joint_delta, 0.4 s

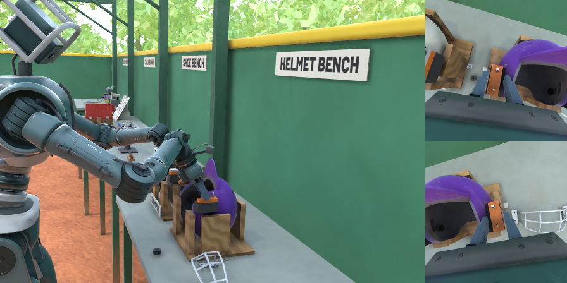R joints 58 25 -63 94 -143 87 57, 565 -95 222, 48 1 -88, 1 -100 0, 34. L joints 54 30 -61 98 -148 83 57, 572 132 220, 56 1 -83, 2 -100 1, 34. Torso joints 480. Base. Camera 148 -1361 640, 32 93 -18, 95 -32 3

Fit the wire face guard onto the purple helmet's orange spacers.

R498582536599538547512500 L523542532560547548489500 B500500500
